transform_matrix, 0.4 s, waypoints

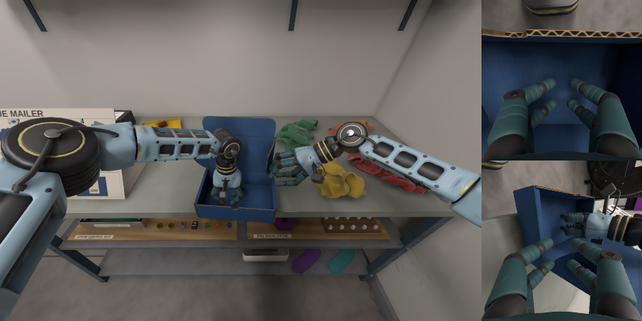R 526 -108 937, 6 76 -64, 5 64 77, 24, tips 19 -20 131, 19 20 131, -19 16 130, -19 -20 131. L 520 41 837, 0 1 -100, 7 100 1, 18, tips 18 19 130, 19 -16 130, -19 -16 130, -19 16 130. Base. Camera 136 -2 1329, 76 0 -65, 0 -100 0
right matrix: -0.997 0.046 0.064 0.526 0.078 0.640 0.764 -0.108 -0.006 0.767 -0.642 0.937; gripper: 0.024; thumb: 0.019 -0.020 0.131; index: 0.019 0.020 0.131; middle: -0.019 0.016 0.130; ring: -0.019 -0.020 0.131
left matrix: -0.997 0.075 0.005 0.520 0.075 0.997 0.007 0.041 -0.004 0.007 -1.000 0.837; gripper: 0.018; thumb: 0.018 0.019 0.130; index: 0.019 -0.016 0.130; middle: -0.019 -0.016 0.130; ring: -0.019 0.016 0.130
base: 0.000 0.000 0.000

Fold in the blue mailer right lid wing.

right matrix: -0.997 0.044 0.060 0.559 0.074 0.639 0.765 -0.074 -0.004 0.768 -0.641 0.936; thumb: 0.019 -0.020 0.132; middle: -0.019 0.026 0.132; ring: -0.019 -0.021 0.131
left matrix: -0.997 0.073 0.004 0.520 0.073 0.997 0.000 0.041 -0.004 0.000 -1.000 0.828; gripper: 0.022; thumb: 0.018 0.019 0.131; index: 0.019 -0.019 0.131; middle: -0.019 -0.019 0.131; ring: -0.019 0.019 0.131
